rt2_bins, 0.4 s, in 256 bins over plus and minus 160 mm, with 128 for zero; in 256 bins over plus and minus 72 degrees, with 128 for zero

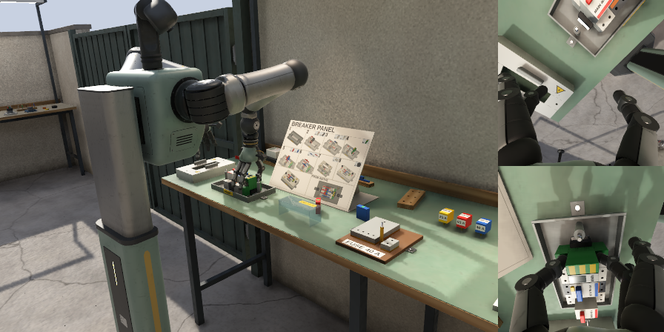R 449 11 59, -2 2 -100, -100 7 2, 42, tips 0 -29 144, 23 78 145, 0 30 147, -23 78 145. L 397 255 157, 1 0 -100, -86 -51 -1, 104, tips 0 61 145, 23 -99 133, 0 -60 146, -23 -102 129. Base. Camera -611 -1131 603, 65 70 -29, 72 -69 -6

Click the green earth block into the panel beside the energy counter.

0 128 128 128 128 128 128 137 128 119 129 128 140 122 128 136 127 128 139 122 128 128 128 128 128 128 44 128 128 128 128 128 128 128 128 128 128 128 128 128 128 128
